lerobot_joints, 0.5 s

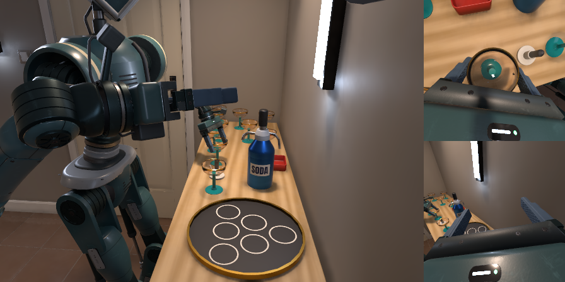R joints -7 59 45 108 -54 66 -59, 418 -396 480, 68 73 -7, 71 -64 28, 110. L joints -35 35 23 129 -132 73 -17, 305 356 87, 41 -17 -90, -39 -92 -1, 94. Torso joints 483. Base. Camera 517 -821 588, -19 91 -37, 98 20 -1
{"right_j1.pos": -7.3, "right_j2.pos": 58.6, "right_j3.pos": 45.3, "right_j4.pos": 107.8, "right_j5.pos": -54.4, "right_j6.pos": 66.1, "right_j7.pos": -58.5, "right_grip.pos": 100, "left_j1.pos": -35.1, "left_j2.pos": 34.9, "left_j3.pos": 22.7, "left_j4.pos": 129.2, "left_j5.pos": -131.6, "left_j6.pos": 73.3, "left_j7.pos": -16.7, "left_grip.pos": 85, "t1.pos": 483.0, "forward.pos": 0.0, "left.pos": 0.0, "turn_left.pos": 0.0}

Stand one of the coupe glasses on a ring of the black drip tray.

{"right_j1.pos": -7.3, "right_j2.pos": 58.5, "right_j3.pos": 45.3, "right_j4.pos": 107.7, "right_j5.pos": -54.4, "right_j6.pos": 66.2, "right_j7.pos": -58.5, "right_grip.pos": 100, "left_j1.pos": -34.9, "left_j2.pos": 35.9, "left_j3.pos": 24.2, "left_j4.pos": 131.3, "left_j5.pos": -130.2, "left_j6.pos": 75.6, "left_j7.pos": -15.1, "left_grip.pos": 76, "t1.pos": 483.1, "forward.pos": -0.2, "left.pos": 0.0, "turn_left.pos": 0.0}
